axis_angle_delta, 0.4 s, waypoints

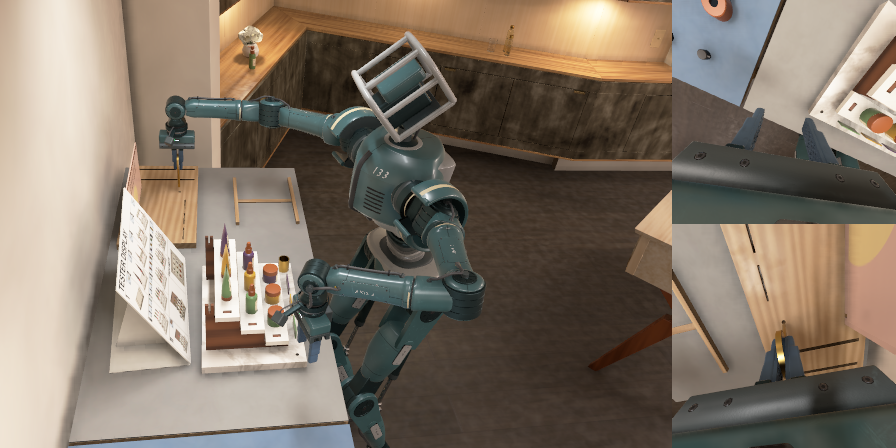R 501 -590 107, 1 0 -100, 97 -25 1, 6. L 419 342 149, 0 0 -100, 0 -100 0, 54. Base. Camera 860 1216 1188, -39 -72 -58, -91 41 10

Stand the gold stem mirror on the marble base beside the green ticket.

right position: -2.2 13.1 6.0; rotation: -0.09 -0.22 -0.97 16.5; gripper: 0.0
left position: 0.0 0.0 0.0
base: 0.0 0.0 0.0
